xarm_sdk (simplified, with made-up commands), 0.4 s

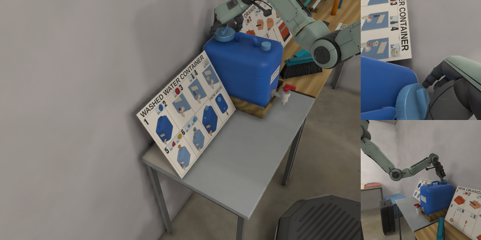R 772 -6 302, 38 -19 -91, 45 89 0, 65, tips 20 -1 149, 20 113 150, 8 52 87, -13 49 77. Camera -21 787 935, 59 -38 -71, -62 -77 -10
arm.set_servo_cartesian([771.5, -6.2, 302.1, -179.9, 25.1, 153.2])
arm.set_gripper_position(477)
arm.move_thumb(19.5, -1.0, 148.6)
arm.move_index(19.6, 113.3, 149.9)
arm.move_middle(8.2, 52.1, 86.8)
arm.move_ring(-13.2, 49.3, 77.0)

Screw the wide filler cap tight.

arm.set_servo_cartesian([771.5, -7.9, 300.7, -180.0, 24.8, 175.1])
arm.set_gripper_position(474)
arm.move_thumb(19.6, -1.6, 148.5)
arm.move_index(19.6, 112.7, 149.9)
arm.move_middle(8.2, 52.1, 89.1)
arm.move_ring(-13.2, 48.0, 79.3)
